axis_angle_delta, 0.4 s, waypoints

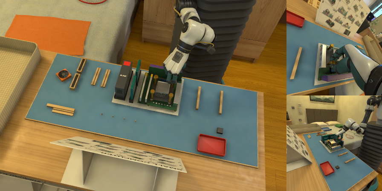R 445 -309 99, 1 1 -100, 70 -71 0, 8, tips 12 35 124, 24 56 125, 7 60 126, -10 41 57, -22 41 51. Base. Camera 1174 -599 1113, -54 12 -83, 14 99 5

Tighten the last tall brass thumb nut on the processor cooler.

position: 0.0 -0.1 0.0; rotation: -0.03 0.02 -1.00 17.9; gripper: 0.0; thumb: 0.8 2.2 -0.8; index: -0.2 -0.8 -0.3; middle: -0.2 -1.5 -0.7; ring: 0.0 0.1 -0.1; little: 0.0 0.0 0.0
base: 0.0 0.0 0.0
